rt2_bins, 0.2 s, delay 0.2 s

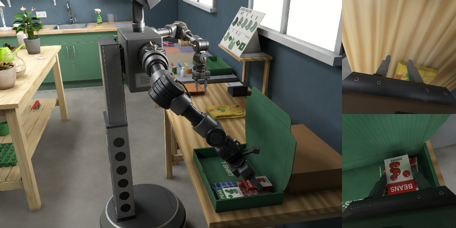R 355 -741 880, 61 -8 -79, -11 -99 1, 68. L 474 199 931, -2 -14 -99, 99 -11 0, 44. Base. Camera -238 -1686 1658, 23 88 -41, 96 -27 -2

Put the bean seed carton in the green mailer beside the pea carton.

0 127 125 122 128 128 128 108 128 128 128 128 128 128 152 128 128 128
